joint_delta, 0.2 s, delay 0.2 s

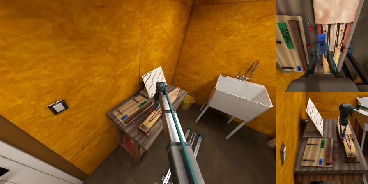R joints -41 95 158 158 0 -95 41, 635 505 114, 0 1 -100, 0 -100 -1, 11. Torso joints 646. Base. Camera 21 226 788, 60 51 -62, 65 -76 0

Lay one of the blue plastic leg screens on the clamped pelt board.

R511500500500498500486489
